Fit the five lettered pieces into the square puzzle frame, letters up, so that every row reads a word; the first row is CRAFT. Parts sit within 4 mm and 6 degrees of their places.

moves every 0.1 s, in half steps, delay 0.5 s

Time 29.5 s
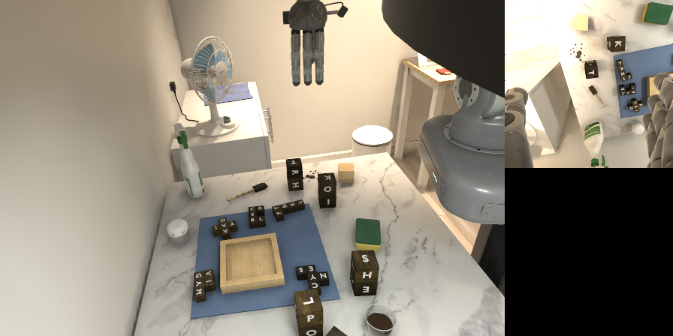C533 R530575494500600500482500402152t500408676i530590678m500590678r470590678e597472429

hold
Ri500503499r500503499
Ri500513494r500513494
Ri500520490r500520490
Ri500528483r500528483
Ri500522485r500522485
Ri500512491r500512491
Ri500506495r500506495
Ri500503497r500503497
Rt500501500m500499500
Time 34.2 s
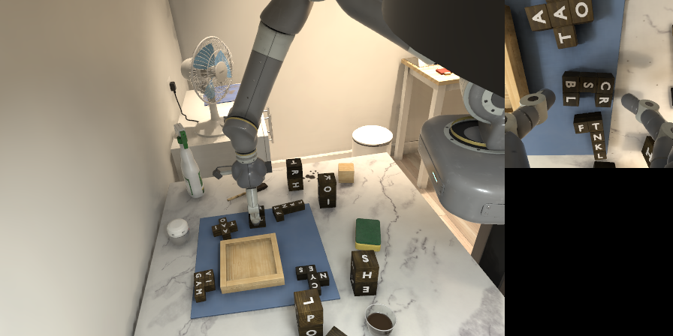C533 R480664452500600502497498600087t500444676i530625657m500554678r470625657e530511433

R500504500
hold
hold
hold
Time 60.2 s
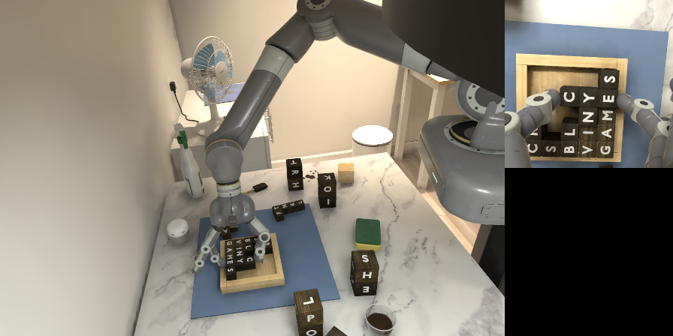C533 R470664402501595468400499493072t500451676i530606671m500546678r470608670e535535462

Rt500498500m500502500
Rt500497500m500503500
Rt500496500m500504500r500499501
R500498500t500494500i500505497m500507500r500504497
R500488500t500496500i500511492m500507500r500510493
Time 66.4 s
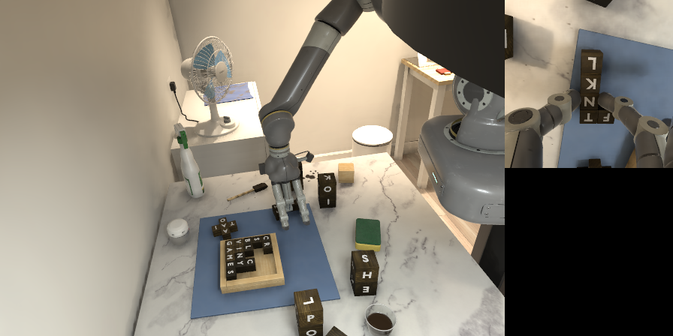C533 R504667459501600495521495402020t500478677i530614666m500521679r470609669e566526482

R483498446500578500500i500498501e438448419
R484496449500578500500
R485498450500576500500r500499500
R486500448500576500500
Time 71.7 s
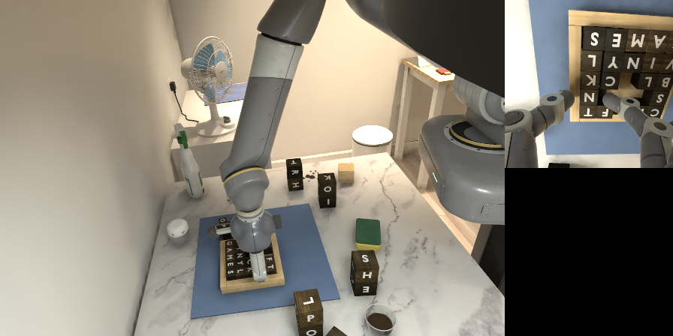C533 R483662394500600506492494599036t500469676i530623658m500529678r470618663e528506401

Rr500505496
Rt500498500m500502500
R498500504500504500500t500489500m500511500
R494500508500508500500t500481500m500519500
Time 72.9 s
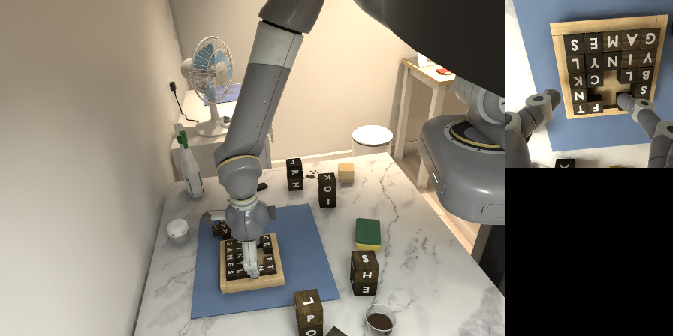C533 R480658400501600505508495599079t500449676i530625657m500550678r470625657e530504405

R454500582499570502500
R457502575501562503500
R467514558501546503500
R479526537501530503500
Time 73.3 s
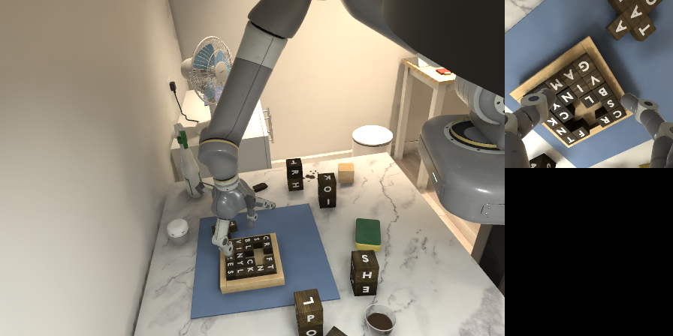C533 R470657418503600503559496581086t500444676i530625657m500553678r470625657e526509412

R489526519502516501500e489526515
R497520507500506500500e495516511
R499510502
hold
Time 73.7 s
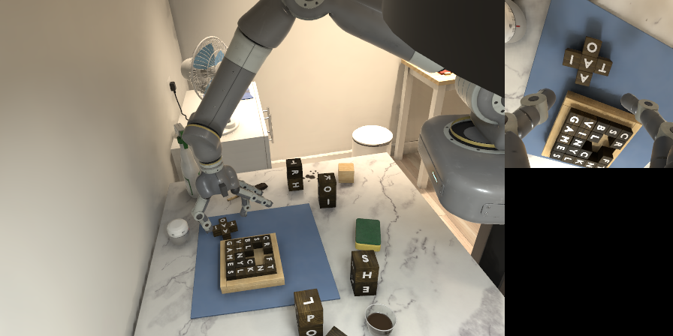C533 R459658436503600501592497539086t500444676i530625657m500553678r470625657e522516417

hold
hold
R500508500501500503500
R501516498
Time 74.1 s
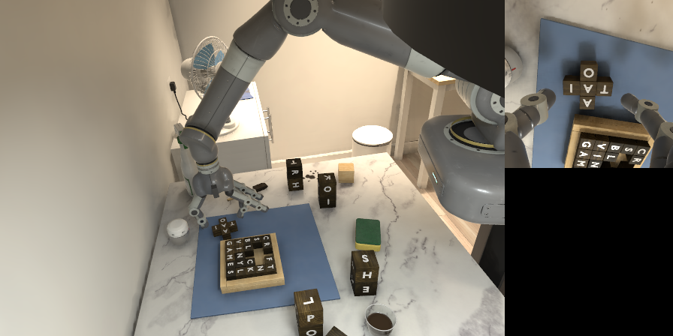C533 R456663442503600500597497524086t500444676i530625657m500553678r470625657e519523420

R501524498
R500526500
R500520500
R500510500
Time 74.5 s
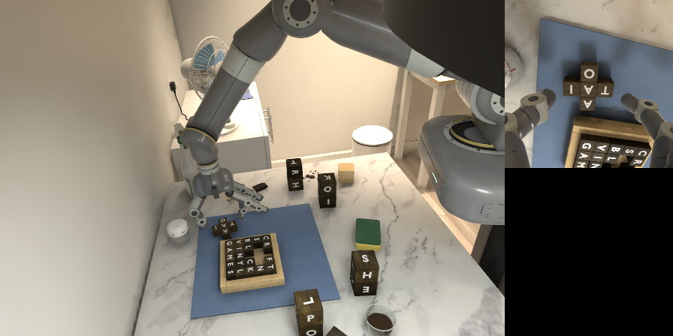C533 R456663442502600501597498524086t500444676i530625657m500553678r470625657e519523420

R500504500
hold
hold
hold
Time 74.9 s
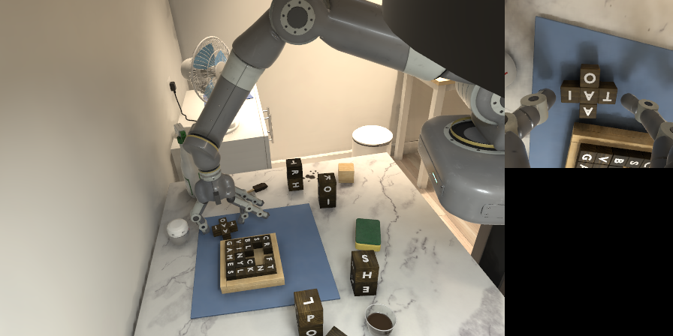C533 R456669442502600501597498524086t500444676i530625657m500553678r470625657e518526420

R500500500t500508500m500492500
R500502500t500512500m500488500
Rt500512500m500488500
Rt500502500i500499501m500497500r500499501
Rt500502499i500495504m500495499r500494505
Ri500493506r500493506
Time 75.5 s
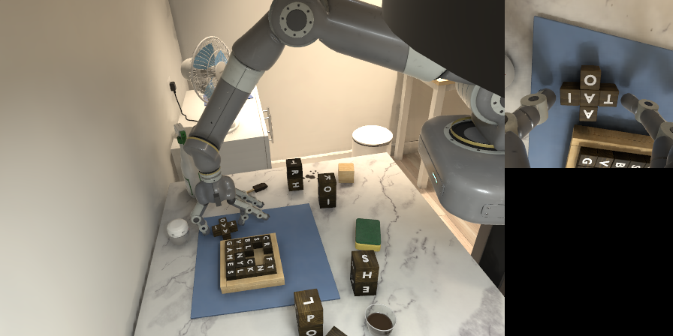C533 R456670442502600501597498524086t500444676i530625657m500553678r470625657e518527420

Rt500505499i500493506m500493499r500493506
R500494500i500492506r500492506
R500482500
R503462499500498500500i500495504r500495504
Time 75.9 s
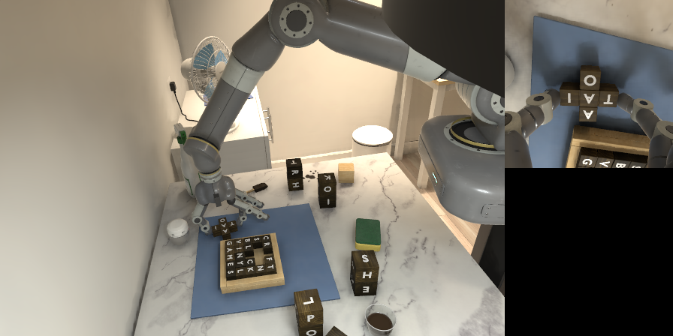C533 R456670442502600501597498524072t500451676i530625657m500547679r470624657e517527420

R505446494500492500500i500494504r500495503
R515442481500476500500i500496503
R529452465500458500500i500499500r500499500
R543472447501438498500i500499500r500497502
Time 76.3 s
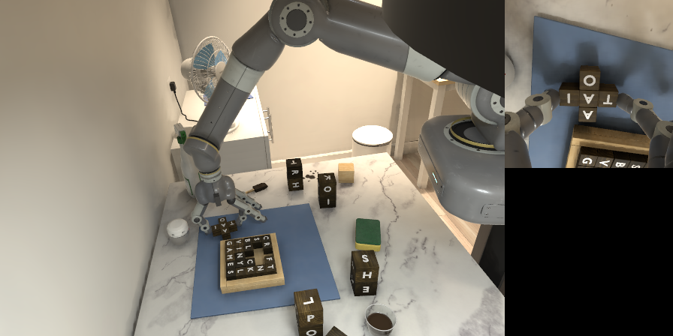C533 R456669442502600501597498524072t500451676i530615665m500546678r470615665e518527420

R554488432501420498500e528456497
R560498424501410498500i500496502r500496502
R562498425498410499500
R560500424499412497500
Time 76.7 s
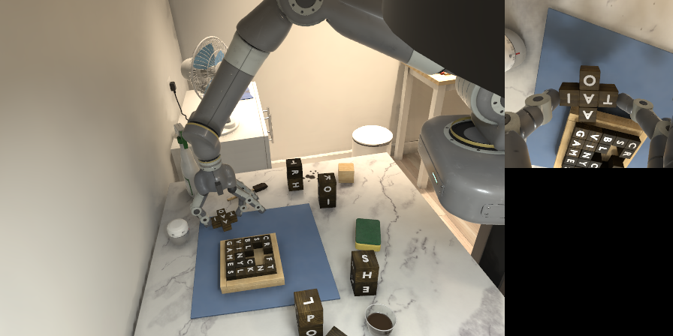C533 R459658438501600501593499537072t500451676i530609669m500546678r470609669e522518419

R555500431499418497500
R545500444499436497500
R530500463498456499500
R517508481498478499500
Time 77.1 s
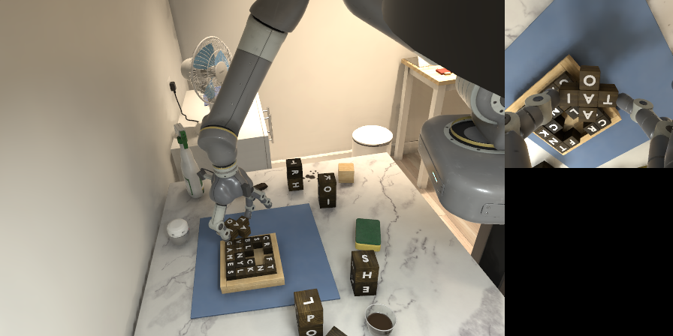C533 R471655423500600502553498585072t500451676i530607670m500546678r470606671e528507417

R505512494500492500500
R501508498
hold
R502500501
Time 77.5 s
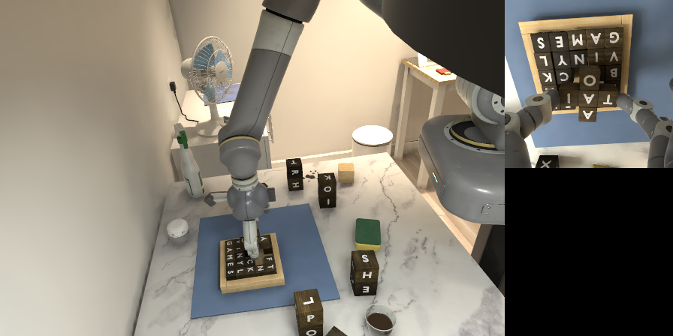C533 R482655409500600502499498600072t500451676i530606670m500546678r470605671e532502414

hold
R500502500
R500506500
R499512502499500502500
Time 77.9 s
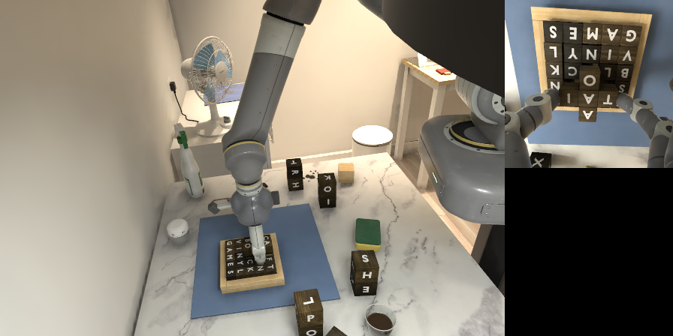C533 R483657408500600502492498600072t500451676i530606670m500546678r470605671e532502413

R499514502
R501512503
R500510500
R500510500
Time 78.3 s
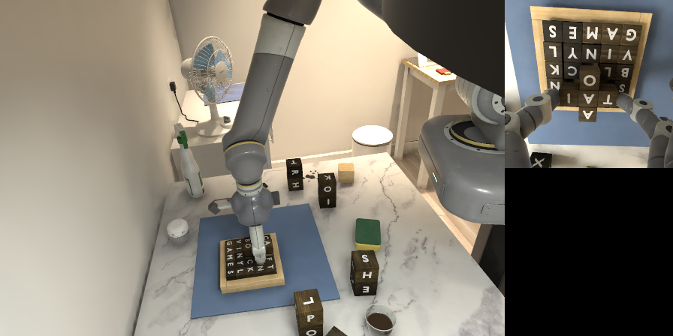C533 R483657408500600502492498600072t500451676i530606670m500546678r470605671e532502413

R500506500e497504503
Re498502504
hold
hold
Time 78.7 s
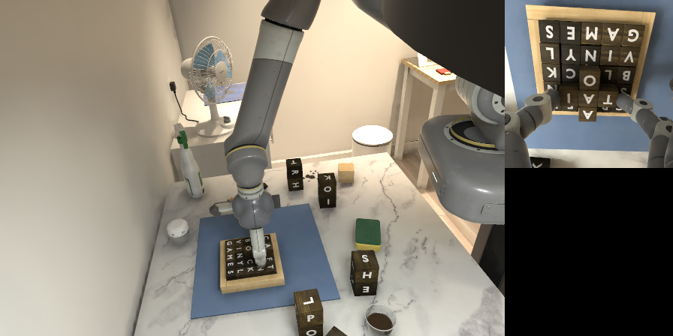C533 R483660408499600502492498600072t500451676i530606670m500546678r470605671e530504414

Rt500503500m500495499
Rt500501500m500498500
Rt500499500m500501500
Rt500498500m500502500
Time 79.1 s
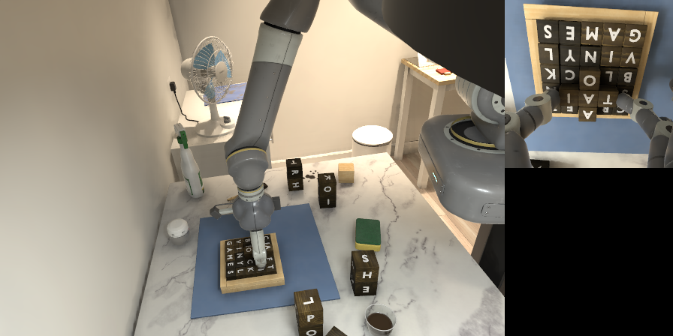C533 R483661408499600502492498600072t500451676i530606670m500546678r470605671e529505414

Rt500496500m500503500
Rt500495500m500504500
Rt500495500i500509494m500506500r500509494
Ri500513491r500513492
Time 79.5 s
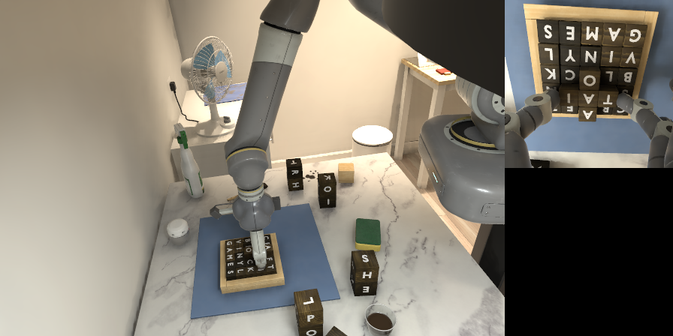C533 R483661408499600502492498600073t500451676i530606670m500546678r470605671e529505414

Ri500515490r500515490
Ri500510493r500511492
Ri500506495r500506495
Rr500503497
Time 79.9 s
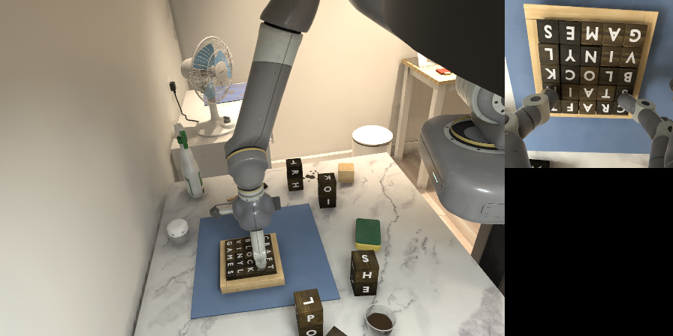C533 R483661408499600502492498600080t500447676i530606670m500550678r470605671e529505414

Ri500502498r500502498
Ri500504496
Rr500504497
hold
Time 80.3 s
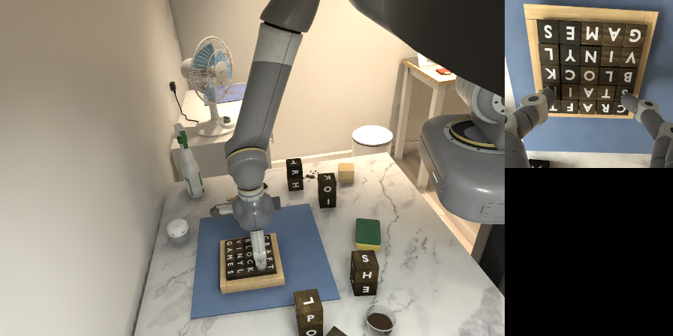C533 R483661408499600502492498600086t500445676i530622659m500554678r470622660e529505414

R500496500i500503497r500502498
R500488500
R500468500
R504450502i500503497
R515438500
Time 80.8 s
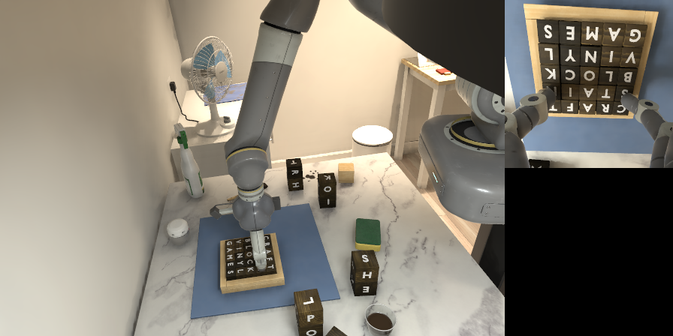C533 R483661408499600502492498600086t500444676i530621660m500554678r470623659e529505414

R529430500
R549428498i500503497
R564434498e574442500
R569448498i500503497e568450500
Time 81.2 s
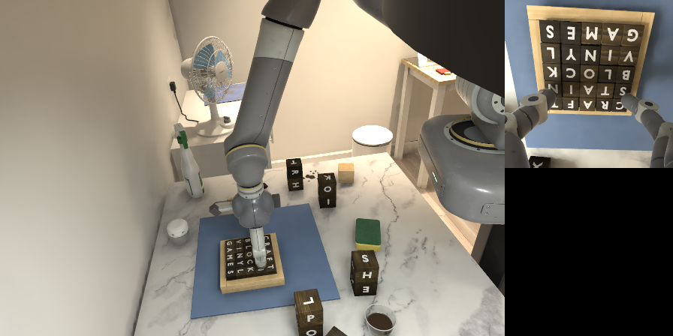C533 R483658408499600502492498600086t500444676i530621661m500554678r470625657e532502414

R560462498i500503497e555462499
R538480498501500498500i500503497e533480500
R520494500i500503497e513494499
R506500501
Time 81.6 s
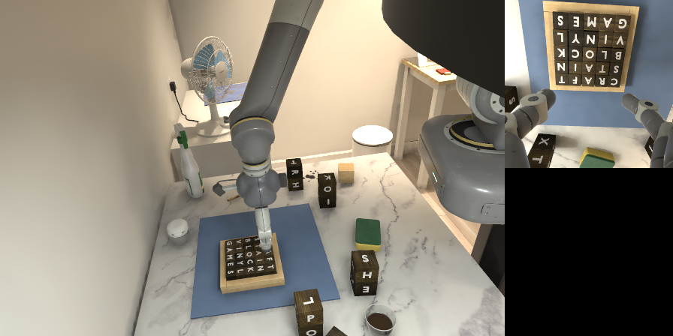C533 R490643408498600502492498600086t500444676i530619662m500554678r470625657e544490414

Ri500505496
Ri500506495
hold
Ri500505496
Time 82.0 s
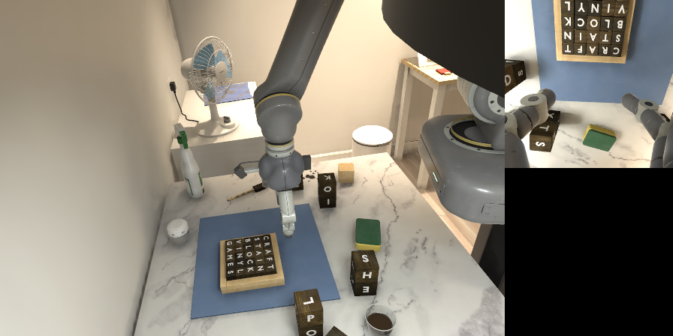C533 R502634407498600502492498600086t500444676i530617664m500554678r470625657e556482413

Ri500505496
Ri500505496
Ri500503497
hold
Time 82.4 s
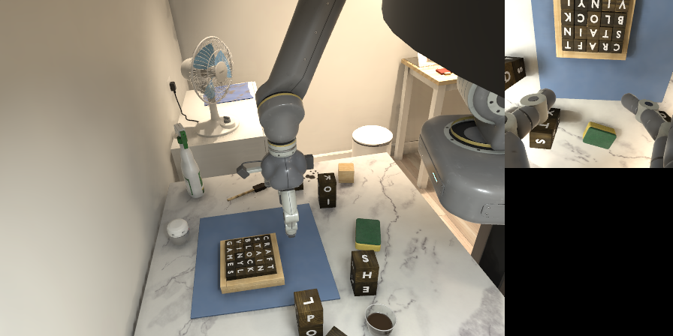C533 R503634407499600502492498600086t500444676i530618663m500554678r470625657e557481413

hold
hold
hold
hold
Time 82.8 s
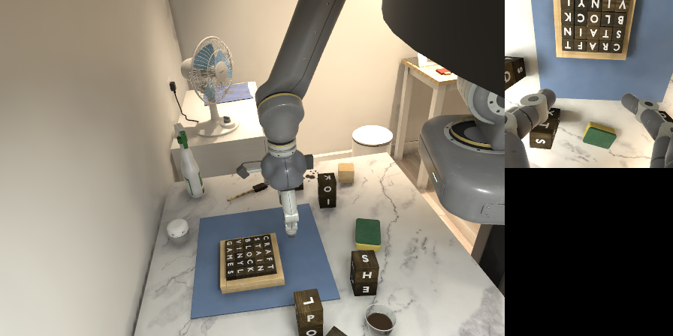C533 R503634407499600502492498600086t500444676i530622659m500554678r470625657e557482413

hold
hold
hold
hold
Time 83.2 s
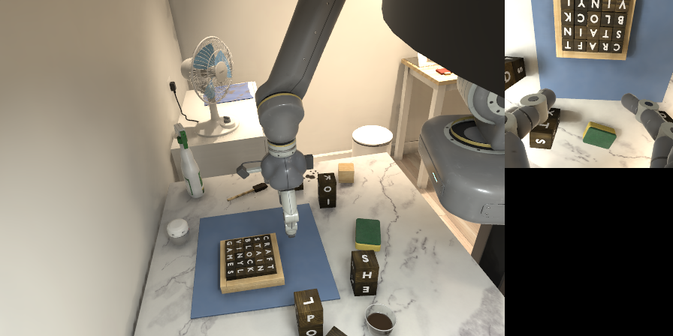C533 R503634407499600502492498600086t500444676i530624657m500554678r470625657e557482413

hold
hold
hold
hold
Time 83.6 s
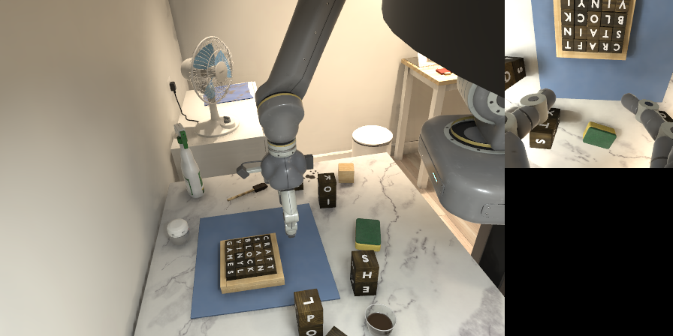C533 R503634407499600502492498600086t500444676i530624657m500554678r470625657e557482413

done
